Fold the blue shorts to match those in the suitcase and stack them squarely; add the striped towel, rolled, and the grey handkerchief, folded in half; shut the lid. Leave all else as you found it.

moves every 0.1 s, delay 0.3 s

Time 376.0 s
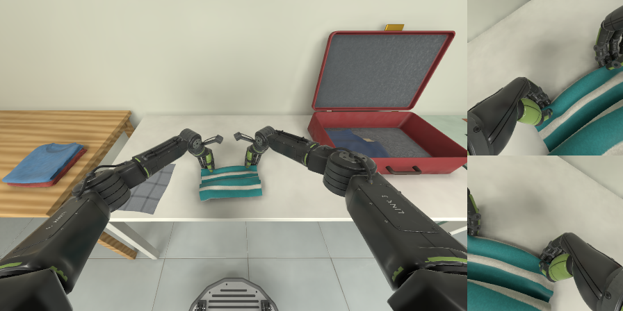C546 R520653378481593468501533594001t517543621i521559625m504559624r488557622l472559610e568578307 L476653374519593467499467406003t516462624i521444625m504443625r488444622l472442609e425588302 E500546

Rt500512495i499489496m500495498 L500499498i498519492l500502500
Rt501513494i500488496m500495498r500498500 Lt503470484m501507497r500501500l500502500
Rt501514494l500499500 Lt503470484i496520491m501508497r500502500l500502500
Rt501515494i500487496m500494498 Li495520491
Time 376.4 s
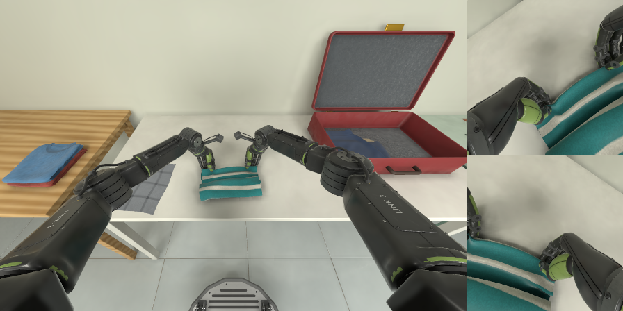C546 R520653378481592466501535594000t517543621i520559625m504558625r488555622l472557610e568578307 L476652373519592465500465406000t516458623i524445626m503446624r488449622l472446609e426587302 E500546

Rt501516493i499486495 Lt504470484i497521491l500501500
Rt501517493m501493498r500499500l501499500 Li499522490
Rt501518491i499485494m501493497l501498500 Lt504469483m501509496r500501500l500501500
Rt501519491i500484494r500499500
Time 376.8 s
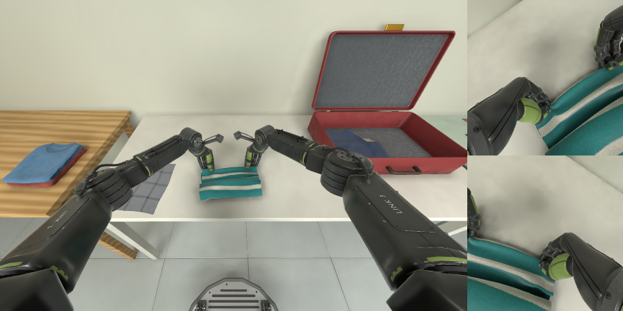C546 R520653378481592466501535594000t517543622i521559625m504557625r487554622l472556610e568578307 L476652373519592465500465406000t516457623i523445626m504445625r488450622l472448609e426587302 E500546

Rt501520491m500493497r500499500
hold
Rt501521490i499483494m500492497r500499500l500499500
R501498499t501520491 L500497499t504471485i496520491
R501495499t500512495i499489496m500495498r500501500l500502500 L500495501t502482492i497513494m501505498r500497500l500497500
R501493499t498497500i499499498m500502499r500508500l499508500 L500493502t500501499i497501498m500497500r500494499l500491500
R501494499t498490502i499504500m500505500l500507500 L500493501499501500500t498510501i497495499m500494500r500489500l500488500
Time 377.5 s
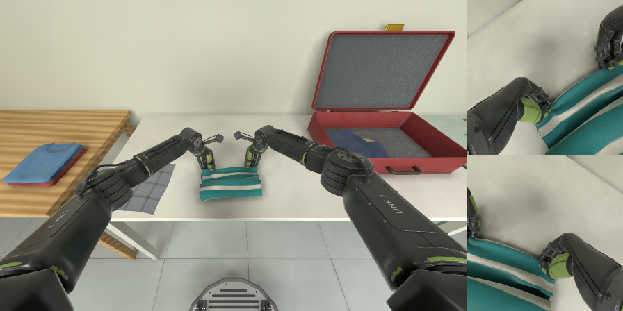C546 R520653378481592466501535594000t517543622i522558626m504556625r487552622l473553610e568578307 L476652373519592465500465406000t516457623i524445626m504445625r488451622l472449609e426587302 E500546

R501495499t498488502i500506500m500506500r500508500l500506499 L499495500t500512502i498494500m500493501r500490500l500492500
Rl500505500 L500497499501500500500t500512502i498494500m500494501r500492500l500494500
R500498498501500501500t500494500i500505500m500505500r500506500l500507500 L500498498502500500500i499494500m500494500r500493500l500494500
R500499497503500500500 L500499497503500500500m500497500
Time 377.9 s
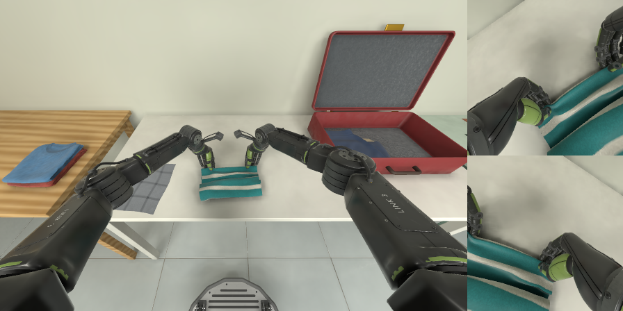C546 R520651378481592466501535594011t515534624i521561625m504561625r487560622l473561609e568577308 L475650374518592464499464407010t515465624i522440625m504440625r488441622l472438609e427586303 E500546

R501500496504500500500t500496500i500504500m500504500r500505500l500505500e507496501 L501499496504500499500t500503500i500496500m500496500r500495500l500495500
R500499496503500500500t500497500e506498499 L501500496503500500500
R500499496503500500500t500495500i500504500m500504500r500504500l500505500e505501499 L500500496503500500500t500504500i500496501m500496500r500496500l500495500
R500500496503500500500e505502498 L500500497503500500500i500497500m500497500r500497500
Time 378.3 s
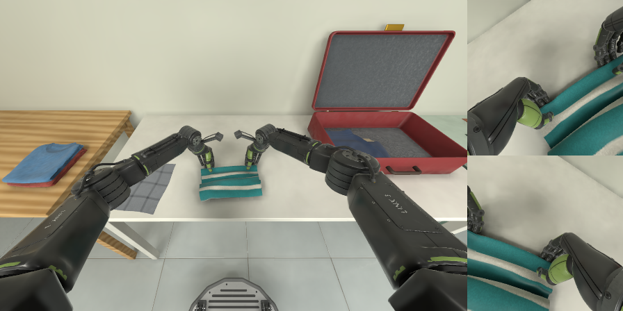C546 R520651377481593469501532595023t515528624i521566625m504566625r487566622l472568609e571576307 L476650373519593468499468405023t515472625i521434625m504434625r488434622l472432609e424587302 E500546

R501501497504500500500e506500498 L500502497504500500500
R501503496507500500500i500501500m500501500 L500503497507500500500
R500504496510500500500 L500504496510500500500
R500505496510500500500 L500504496510500500500
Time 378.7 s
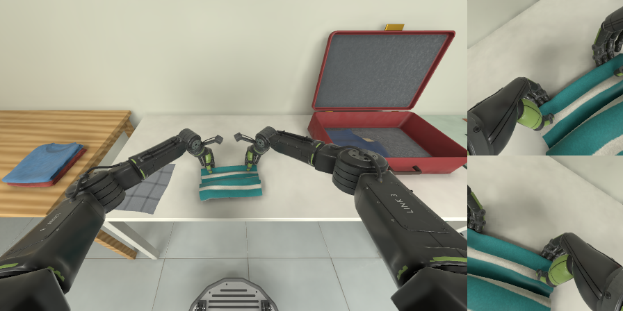C546 R520651377481595474501527596031t515524624i521570625m504570625r487570622l472573609e575576307 L475651373518594473499473404030t515476625i521431625m504430625r488430622l472427609e421588300 E500546

R500504497507500501500r500501500 L500504497508500499500e493503496
R500504497503500501500r500502500 Le497500499
hold
Rm500502501r500503500 Lm500499500
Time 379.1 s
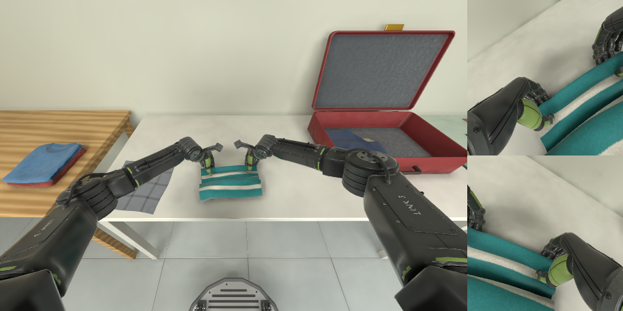C546 R520653377481597487501514599031t515523624i521570625m504569625r488569621l472573609e580577306 L475653373519597486499486401031t515476625i521430625m504430625r488429622l472427609e417590297 E500546

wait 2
Rr500503501 Lt501501500m500498501
Rt501503500i500497500m500499501r500500501l500497500 Lt501497500i500502501m500502501r500503500l501504500
R499504497498500500500t501510498i500495499m500499500r500495501l500494500 L500500498499500500500t501490498i500504500m500501500r500505500l501506500
R499505495497500500500t502523494i500488497m500495499 L501501497497500500500t502477493i500510497m500505498r500505500
R499506493496500500500t503533487i499483494m500491497r500495500l500496500 L501501496497499500500t503467487i500517494m500509497r500504500l500504500
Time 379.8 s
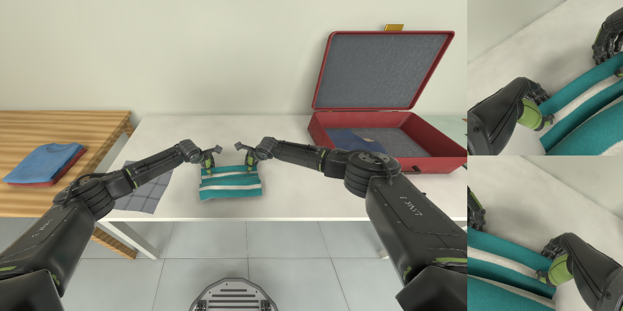C546 R520653377481597488501513599031t515523624i521570625m504569624r488570621l472573609e580577306 L475653373519597487499487401031t515477625i521430625m504431625r488430621l472427609e416590298 E500546

R500506493495500500500t503527488i499485495m500491497r500497501l500497500 L500500496497499500500t503472488i500515495m500509498r500503500l500503500
R500506493495500500500t502518491i499488496m501493498r500496501l500496500 L500500496497500500500l500503500
R500505493495500501500t502518492i500487496m501494499l500496500 L500500497496500500500t502481491i499514496m500507498r500503500l500503500
R500505493494500501500t502518491i500486495m500493498r499498501 L500500497495500501500t502481490i499515495m501508497r500503501l500503500
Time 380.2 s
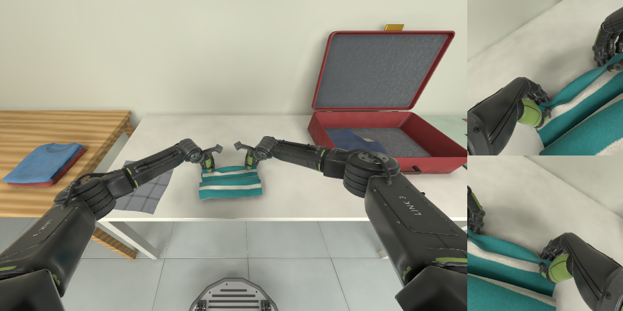C546 R520653376481597486501515599004t516543619i521560623m504564623r488565621l472567609e579577306 L476653372519597484499484401005t517457620i521439623m504436623r488435621l473433609e417590298 E500546

R501505494493500500500t503520490i500485495m500492498r499498501l500497500 L500500497494500501500t502480489i499516494m501509497r500503501l500503500
R501505494492500500500i499484495m500492498 L500500497494500500500t502479489i499516494r500503500l500503500
R501505494493500500500t502521490m500492498r500499501l500498500 L500500497494500500500
R501505494493500500500t502522489i499483494m500491497r500499501l501498500 L500499497495500500500i500517494m500508497
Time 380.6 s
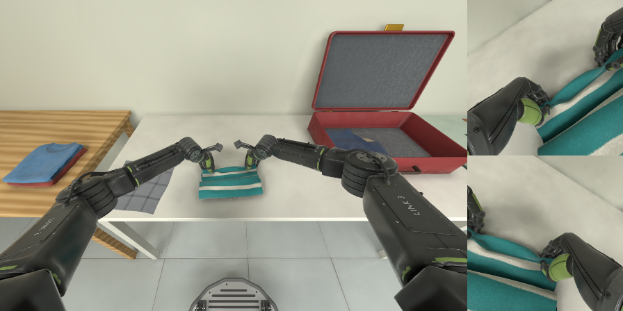C546 R520653375481596479501521598002t517544620i521560623m504561624r488559621l472562609e578577306 L476653371519596478500478403002t517455620i521439624m504438624r488440622l473438609e418589299 E500546

R501504494493500500500r500499500l501498500 L500499497495500500500t502478488m500509497l500501500
Rt503523488i499483493m501491497r500498500l500498500 L500499498r500501500
Rt503524488i499483493l500498500 L501499499498500500500t501482491i499515495m500508497l500501500
Lt500489496i499510497m500505498r500501500l500501500
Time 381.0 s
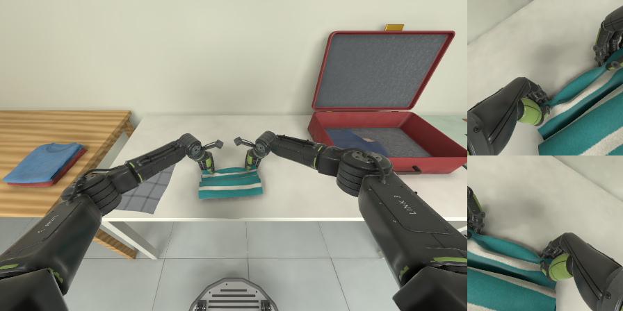C546 R520653374481594471500530595001t517543621i521559624m504560624r487556621l472559609e575577307 L476653369519593470500470405001t517455620i521439624m504439624r488442621l473440609e421589300 E500546

Ri499482493 L500499499t499494498i500508498m500504499r500501500
Rm500490496r500499500 Lr500501500l500501500
Rt502525487l500499500 Lt500492498r500501500
hold
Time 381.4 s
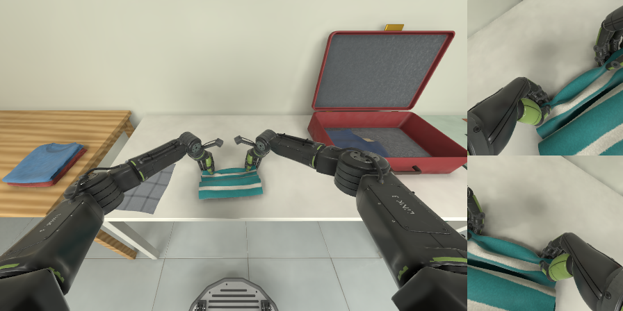C546 R520653374481593469500531595001t517543621i521559625m504559624r487555622l473557609e575577307 L476653369519593467499467406002t517457621i521439625m504439625r488443621l472441609e421588301 E500546

Rt503525487r500499500 Lt500488496i499510497m500506498
Ri500481493 L500499499t501484492i499513495m500507497r500501500l500501500
R502496493501500499500 L500491498504500500500t501480490i499515494m501509496
R502484489506501499500r500499500e519487499 L499478497510500500500t502477488i499517494m501510496r500501500
R501472489510501500500m501490496r500498500l500499500e526480497 L500469495513500500500t501481491i499515495m501508497r500501500
R500466489512500501500t500519491i496485494m501492497e524480497 L500466494513500500500t500489496i500510497m500506498l500501500
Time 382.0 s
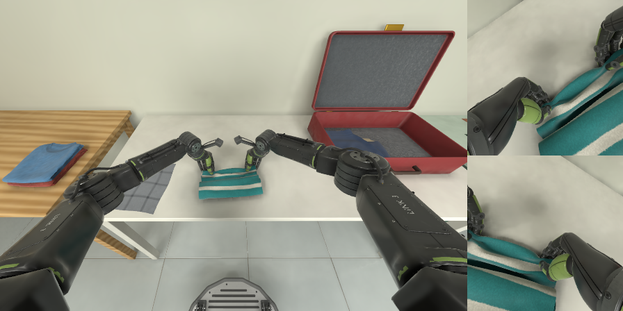C546 R520653373481593469500531595001t518543621i522558625m503559624r487554622l472556609e576577306 L476652369519593468500467405002t517456622i521440625m503439625r488444622l472443609e420588300 E500546

R500466490512500500500t499511496i496490496m501494498l500499500 L500467495512500500500i500511496r500501500
R500467492512500500500t499509497i497490497m501495499l500499500 L501468496512500500500t500490497i500510497r500501500l500501500
R500468495511500500500t500512496i499489496m501494498 L501468497512501500500t500490496
R500467496510500500500t500510497m500495498 L500467497511501500500r500501500l500501500
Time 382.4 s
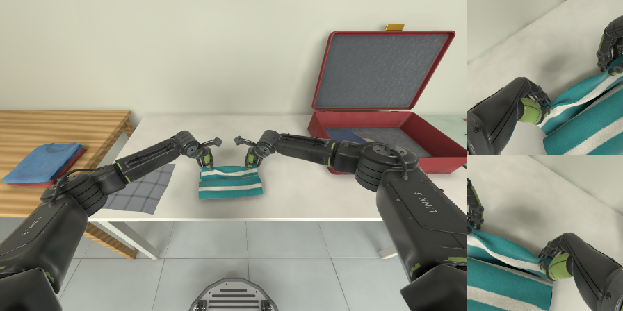C546 R520644370481597482501518598000t518543621i523558625m504558625r487553622l472555609e585570305 L475642368519597484500483401001t517456622i521440625m504440626r488445622l472443609e412586297 E500546

R500467497509500500500i500489496 L500467498509500500500r500501500
R501466498508500500500r500499500e508486497 L500467498508500500500e493489500
R500466499508499500500m501494498e507485498 L500466498508500500500e494488501
R500466499508499500500t499510496l500499500e506486498 L500466499507500500500e495489501
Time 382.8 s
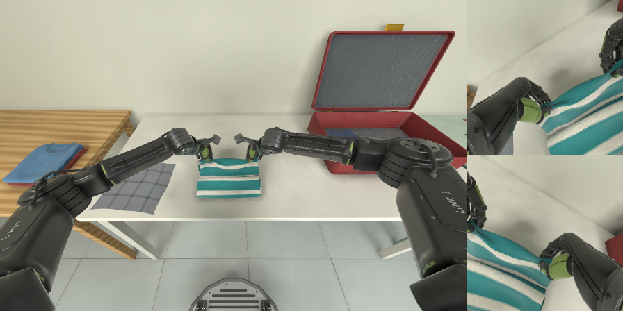C546 R520628368481598501501499600001t517542622i521559626m504558626r487552622l472554609e594563302 L475626368519598503499503400002t517457623i521441626m504440626r488446622l472445609e405582294 E500546

R500467498507500500500 L500467499507500500500e496490501
R500467498507500500500t499511496 L501466500508500500500
R500466499508500500500 L501466500508500500500
R500466499508500500500 L500467499507500500500
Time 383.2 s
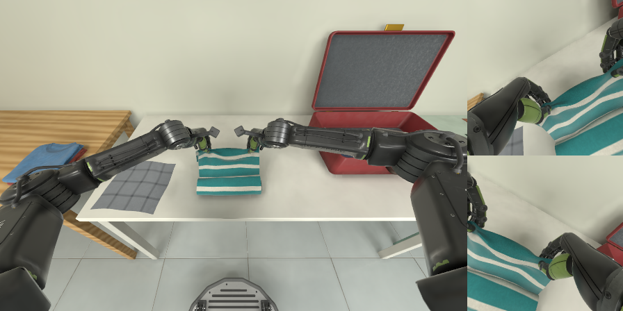C546 R520613369481597513501487599001t518542622i521559626m504558626r487552622l472554609e597557301 L475612368519597514499514401001t517457622i521441626m504440626r488447622l472445609e402577295 E500546

R500467499507500500500m500494497 L500467500507500500500
R500466500507500500500e502485498 L500466501508500500500
R501467501507500500500 L500467502508500500500
R500467503508500500500 L500466503507500500500e499487503
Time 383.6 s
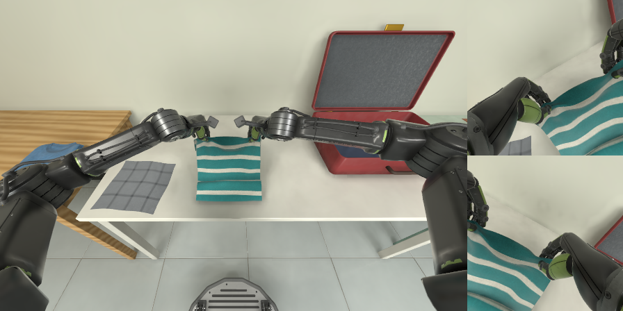C546 R520599369481595524501476597001t518543622i521559626m504558626r487552622l472553609e599552300 L475598369519595525499526403001t517457622i521440626m504440626r488447622l472445609e401573295 E500546

R500468504508500500500 L501467504507501500500e500487503
R500467506507500500500 L501467504508500500500e501489503
R500467507507500500500 L501468505508500500500e503490504
R500468507508500500500 L500468505507500500500e503490504
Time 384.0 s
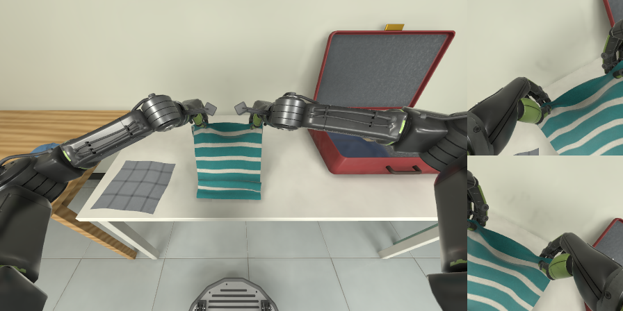C546 R520585371481592534501465594001t518543622i521559626m504558626r487552622l472553609e600546299 L476583371519592536499536407001t517457622i522440626m504440626r488447622l472445609e401568296 E500546

R500468506508500500500 L500467506507500500500e503490504
R500468506508500500500 L500467506508500500500e504491504
R500468507507500500500 L500468506508500500500e504490504
R500467507507500500500 L500467506507500499500e504488504
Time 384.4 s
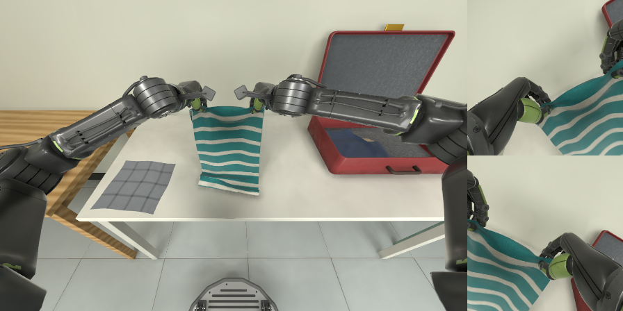C546 R520571374482588544501455589001t518543622i521559626m504558626r487552622l472553609e600542298 L476569374519587545499546411001t517456622i522440626m504440626r488447622l472445609e402564298 E500546

R500468507507500500500 L501468506507500500500
R501467507507500500500 L501467506507500500500
R501468508507500500500e496489500 L501468507507500500500
R500468508507500500500e495488500 L500468507507500500500
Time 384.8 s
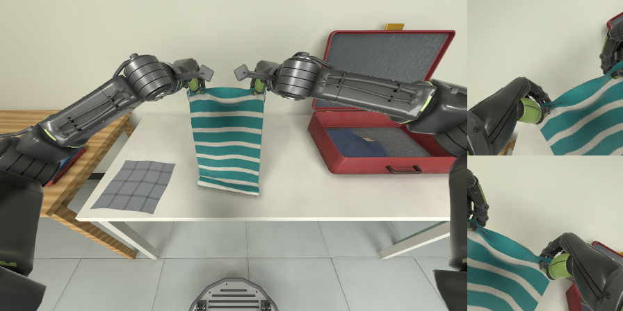C546 R520556378482583553501446584001t518543622i521560626m504558626r487552622l472553609e598537298 L476554377519582554499556417001t517456622i522440626m504440626r488447622l472445609e403558299 E500546

R500469508507500500500 L500467508507500500500
R500469509507500500500 L500468508506500500500
R500468509506500500500 L500468508507500500500
R500469509506500500500 L501470508507500500500
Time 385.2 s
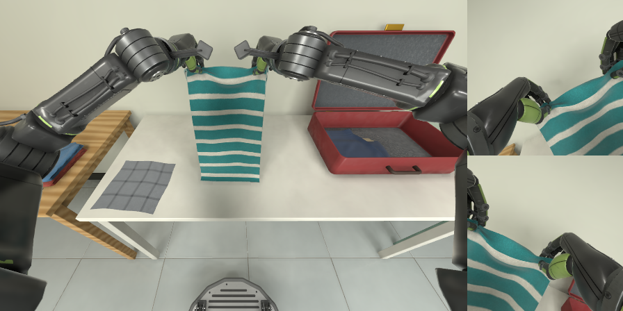C546 R520544382482578560501439579001t518543622i521560626m504558626r487552622l472553609e597534298 L476543381519576562499563422001t517456622i522440626m504440626r488447622l472445609e405555300 E500546

R500478506505500500500 L501478505505500500500
L500490501
R501498499
hold
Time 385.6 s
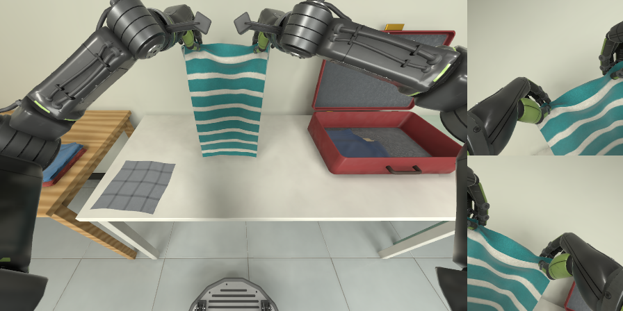C546 R520530387482571568500431573001t518543622i521560626m504558626r487552622l472553609e594530298 L476528385519570569499570429001t517456622i522440626m504440626r488447622l472445609e409550303 E500546

hold
hold
hold
hold
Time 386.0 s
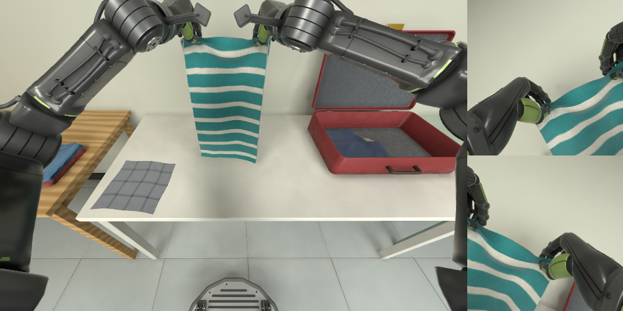C546 R520529387482571568500431572001t518543622i521560626m504558626r487552622l472553609e594530298 L476527386519569570499571430001t517456622i522440626m504440626r488447622l472445609e409550303 E500546

B501500500
B509501500
R500499499 B521503500
B532504500
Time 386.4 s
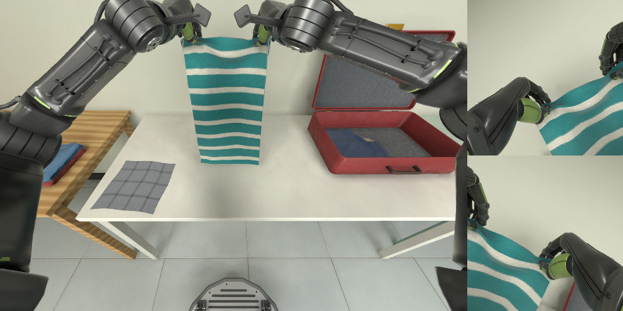C546 R520529387482571568501431572001t518543622i521560626m504558626r487552622l472553609e594530298 L476527386519569570499571430001t517456622i522440626m504440626r488447622l472445609e409550303 E500546

B538505500
B536505500
B528504500
B515502500
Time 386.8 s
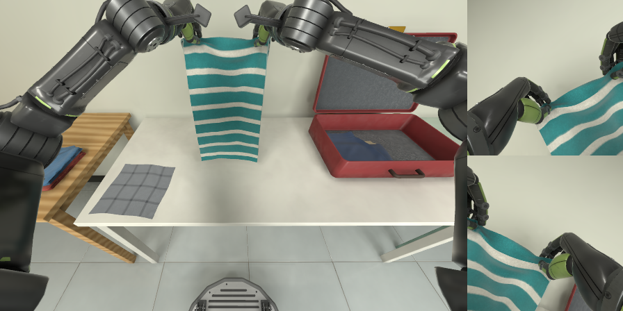C546 R520529388482571569501430572001t518543622i521560626m504558626r487552622l472553609e594531302 L476527387519569570499571430001t517456622i522440626m504440626r488447622l472445609e408550307 E500546

hold
hold
hold
hold
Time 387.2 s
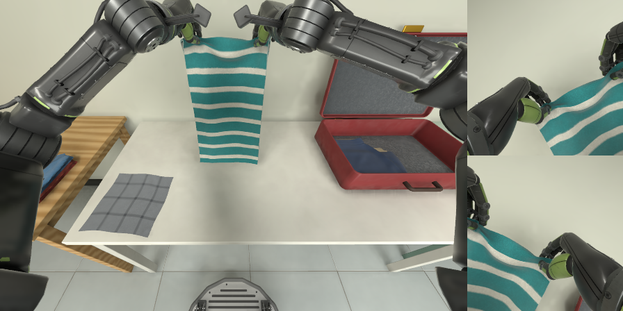C547 R520530386482571568500431572001t518543622i521560626m504558626r487552622l472553609e595530295 L476528384519570569499571429001t517456622i522440626m504440626r488447622l472445609e409549299 E500546

hold
hold
L500498498
hold
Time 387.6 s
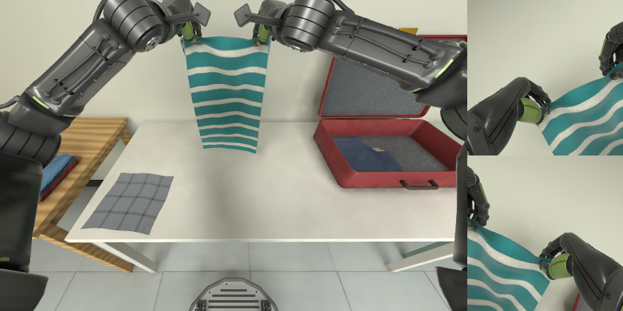C546 R520529387482571568501430572001t518543622i521560626m504558626r487552622l472553609e594530299 L476527386519569570499571430001t517456622i522440626m504440626r488447622l472445609e409550303 E500546

hold
hold
R500500500
hold
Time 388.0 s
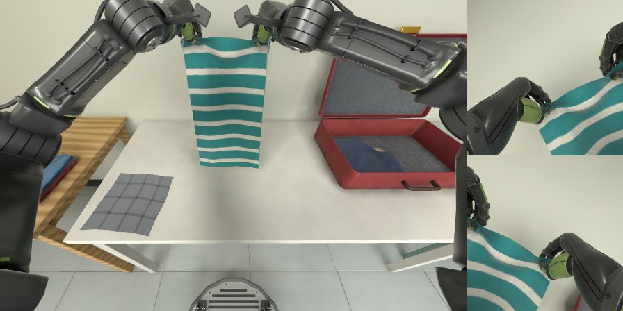C546 R520529387482571568500431572001t518543622i521560626m504558626r487552622l472553609e594530298 L476527386519569570499571430001t517456622i522440626m504440626r488447622l472445609e409550302 E500546

hold
hold
hold
hold
